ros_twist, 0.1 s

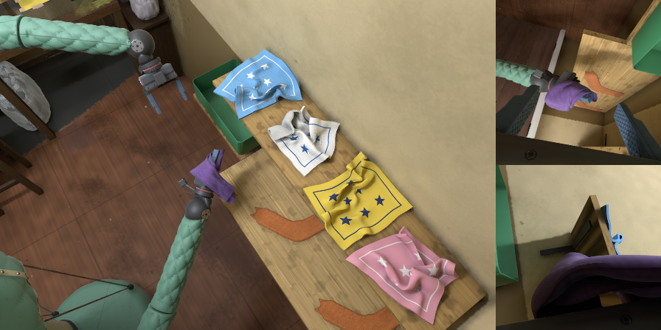R 834 121 992, 74 57 36, -39 -7 92, 4. L 787 322 1087, 0 -67 -74, 100 1 0, 90. Base. Camera 624 -423 2079, 23 37 -90, 83 -55 -2

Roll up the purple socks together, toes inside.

right_twist: {linear: {x: -0.006, y: -0.003, z: 0.036}, angular: {x: 0.00, y: 0.00, z: 0.00}}
right_gripper: {position: 0.002}
left_twist: {linear: {x: 0.000, y: 0.000, z: 0.000}, angular: {x: 0.00, y: 0.00, z: 0.00}}
left_gripper: {position: 0.090}
cmd_vel: {linear: {x: 0.000, y: 0.000}, angular: {z: 0.00}}
